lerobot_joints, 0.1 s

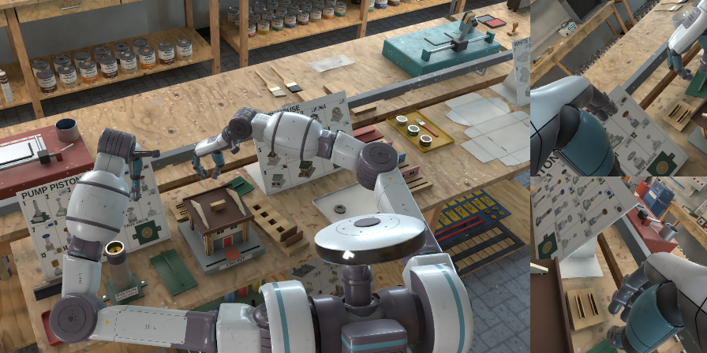R joints 134 0 -93 62 106 -55 -7, 822 311 163, -2 2 -100, 38 92 1, 17, tips 21 39 153, 34 77 155, 9 76 155. L joints 102 79 -33 104 80 -91 20, 661 541 304, 0 0 -100, -100 0 0, 119, tips 22 14 152, 30 -130 154, 6 -130 154. Torso joints 335. Camera -663 388 1449, 74 -14 -66, -16 -99 3
{"right_j1.pos": 133.7, "right_j2.pos": 0.4, "right_j3.pos": -93.2, "right_j4.pos": 62.3, "right_j5.pos": 105.8, "right_j6.pos": -54.7, "right_j7.pos": -6.9, "right_grip.pos": 14, "right_thumb_x.pos": 21.1, "right_thumb_y.pos": 39.5, "right_thumb_z.pos": 153.0, "right_index_x.pos": 34.1, "right_index_y.pos": 76.9, "right_index_z.pos": 154.8, "right_middle_x.pos": 9.4, "right_middle_y.pos": 76.4, "right_middle_z.pos": 154.8, "left_j1.pos": 101.8, "left_j2.pos": 78.6, "left_j3.pos": -32.8, "left_j4.pos": 103.7, "left_j5.pos": 80.3, "left_j6.pos": -91.3, "left_j7.pos": 19.6, "left_grip.pos": 100, "left_thumb_x.pos": 21.5, "left_thumb_y.pos": 13.7, "left_thumb_z.pos": 151.9, "left_index_x.pos": 29.9, "left_index_y.pos": -129.7, "left_index_z.pos": 153.6, "left_middle_x.pos": 5.8, "left_middle_y.pos": -130.2, "left_middle_z.pos": 154.5, "t1.pos": 335.1}

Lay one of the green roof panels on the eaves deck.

{"right_j1.pos": 133.8, "right_j2.pos": 1.7, "right_j3.pos": -96.8, "right_j4.pos": 64.0, "right_j5.pos": 100.2, "right_j6.pos": -51.2, "right_j7.pos": 4.3, "right_grip.pos": 14, "right_thumb_x.pos": 21.2, "right_thumb_y.pos": 39.4, "right_thumb_z.pos": 153.0, "right_index_x.pos": 34.0, "right_index_y.pos": 77.0, "right_index_z.pos": 154.7, "right_middle_x.pos": 9.4, "right_middle_y.pos": 76.4, "right_middle_z.pos": 154.7, "left_j1.pos": 101.5, "left_j2.pos": 78.7, "left_j3.pos": -32.9, "left_j4.pos": 103.7, "left_j5.pos": 80.3, "left_j6.pos": -91.0, "left_j7.pos": 19.6, "left_grip.pos": 100, "left_thumb_x.pos": 21.5, "left_thumb_y.pos": 13.7, "left_thumb_z.pos": 151.9, "left_index_x.pos": 29.9, "left_index_y.pos": -129.7, "left_index_z.pos": 153.6, "left_middle_x.pos": 5.8, "left_middle_y.pos": -130.2, "left_middle_z.pos": 154.5, "t1.pos": 337.1}
